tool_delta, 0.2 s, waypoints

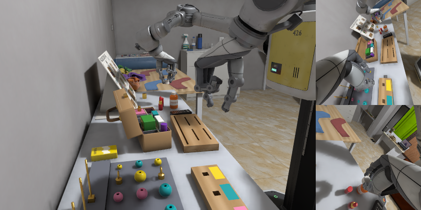R 34 218 1059, 2 100 -1, 81 -1 58, 17, tips 16 34 134, 25 68 135, 7 67 135, -11 46 60. L 127 150 466, 0 100 0, 62 0 -78, 13, tips 15 -30 134, 16 -71 136, 7 -47 79, -11 -43 71. Base. Camera 354, -1 31 95, 100 3 0

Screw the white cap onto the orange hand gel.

R481508501499499475485t502524491i498487496m500487495r500500500 L500500500500500500501t500500500i500499500m500500500r499500500 B500500500
